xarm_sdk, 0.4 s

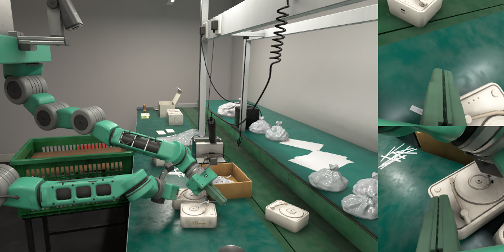R 584 -84 47, 57 68 -46, 77 -64 0, 0. L 735 -189 40, 61 -54 -57, -66 -75 0, 1. Base. Camera 469 -1010 515, 16 96 -23, 99 -16 1
right.set_servo_cartesian([584.0, -84.0, 46.7, 179.4, -62.9, 50.5])
right.set_gripper_position(0)
left.set_servo_cartesian([735.2, -188.9, 39.8, 179.8, -55.2, -41.3])
left.set_gripper_position(9)
base.move(0.0, 0.0, 0.0)

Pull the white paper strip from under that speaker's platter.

right.set_servo_cartesian([581.1, -84.8, 38.8, 180.0, -62.1, 49.9])
left.set_servo_cartesian([744.4, -198.6, 55.6, 179.7, -55.1, -41.2])
left.set_gripper_position(0)
